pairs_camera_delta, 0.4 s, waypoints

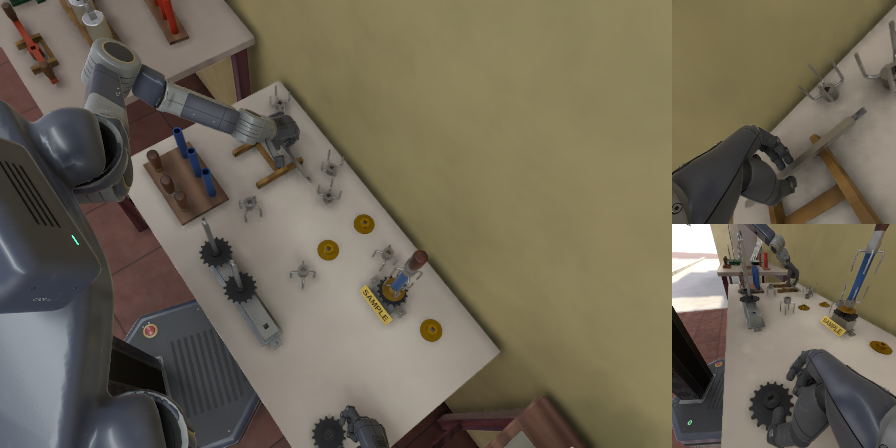R 7 468 1067, -63 29 72, 2 -92 38, 25, tips 17 19 106, 17 75 107, 6 44 74, -10 40 66, -21 39 60. L -150 -224 1351, -21 24 95, -80 52 -30, 15, tips 15 -32 124, 24 -62 125, 6 -61 125, -10 -40 66, -21 -39 60. Base. Camera 1946, 10 -38 -92

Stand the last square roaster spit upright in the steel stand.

R: grip=+1 thumb thumb_x=+0 thumb_y=-1 thumb_z=+1 index index_x=+0 index_y=+0 index_z=+0 middle middle_x=+0 middle_y=+0 middle_z=+0 ring ring_x=+0 ring_y=+0 ring_z=-1 little little_x=+0 little_y=+0 little_z=+0 | L: position x=+0 y=+0 z=+0 grip=-11 thumb thumb_x=+0 thumb_y=-6 thumb_z=+0 index index_x=+0 index_y=+7 index_z=+0 middle middle_x=+0 middle_y=+3 middle_z=-1 ring ring_x=+0 ring_y=+0 ring_z=+0 little little_x=+0 little_y=+0 little_z=+0 | base forward=+0 left=+0 turn_left=+0.0
